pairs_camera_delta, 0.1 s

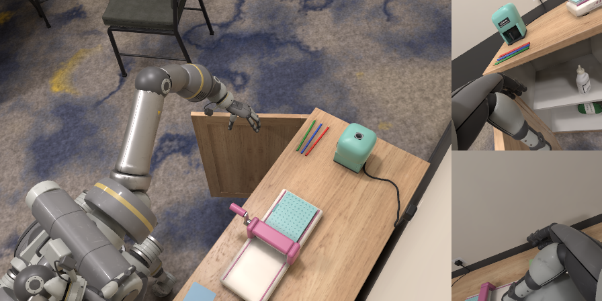R -169 284 888, 76 -21 62, 50 79 -35, 81, tips 13 -10 103, 18 89 104, 3 90 105, -11 90 102, -24 88 86. L 63 -77 1555, 14 68 72, -97 -6 25, 81, tips 12 10 103, 18 -88 105, 3 -89 106, -11 -90 102, -24 -88 86. Camera 2086, -8 -51 -85

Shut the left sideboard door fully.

R: position x=+0 y=+0 z=+0 | L: position x=-26 y=-47 z=+5 rotation rx=+5.6 ry=+1.4 rz=+1.3 thumb thumb_x=+0 thumb_y=+0 thumb_z=+0 index index_x=+0 index_y=+0 index_z=+0 middle middle_x=+0 middle_y=+0 middle_z=+0 ring ring_x=+1 ring_y=+1 ring_z=+0 little little_x=+0 little_y=+0 little_z=+0
